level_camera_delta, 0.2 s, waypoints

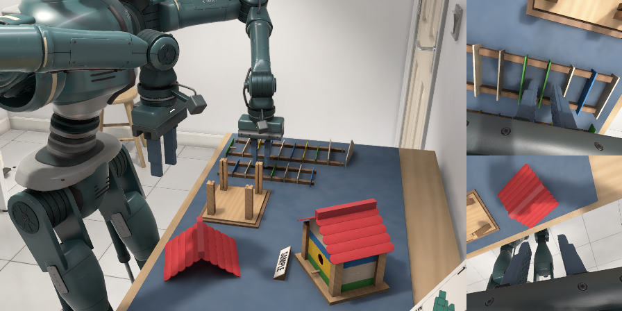R -130 433 855, 0 100 0, -39 0 -92, 40. L 67 623 1242, 1 100 0, -97 1 24, 20. Base. Camera 1513, 0 44 90, 100 1 0

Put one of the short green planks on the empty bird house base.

R500500500 L500512504499499499500 B500500500
